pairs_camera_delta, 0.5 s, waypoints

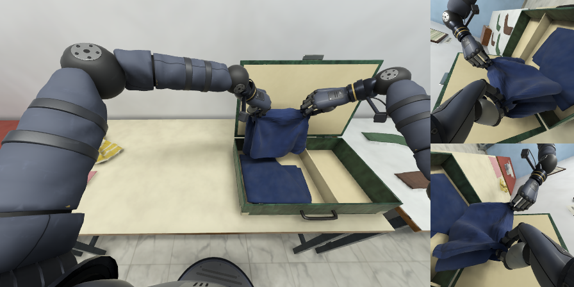R 379 -120 587, -5 25 97, -100 -7 -3, 0, tips 17 43 122, 21 58 126, 4 57 125, -13 54 123, -27 53 109. L 159 -117 585, -1 25 97, -100 3 -2, 0, tips 16 -43 122, 22 -57 125, 4 -59 126, -13 -51 121, -28 -54 109. Base. Head 10 45. Camera 614, 0 -71 -71

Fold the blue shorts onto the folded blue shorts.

R: position x=+0 y=+32 z=-5 rotation rx=+1.5 ry=+0.3 rz=+0.2 grip=+1 thumb thumb_x=+1 thumb_y=+18 thumb_z=-8 index index_x=+0 index_y=-15 index_z=-6 middle middle_x=+0 middle_y=-6 middle_z=-3 ring ring_x=+0 ring_y=-1 ring_z=-1 little little_x=+0 little_y=+0 little_z=+0 | L: position x=-2 y=+31 z=-4 rotation rx=+1.1 ry=-0.5 rz=+0.1 grip=-1 thumb thumb_x=+1 thumb_y=-19 thumb_z=-8 index index_x=-2 index_y=+14 index_z=-5 middle middle_x=+1 middle_y=+8 middle_z=-4 ring ring_x=+0 ring_y=+0 ring_z=+0 little little_x=+0 little_y=+0 little_z=+0 | base forward=+0 left=+0 turn_left=+0.0
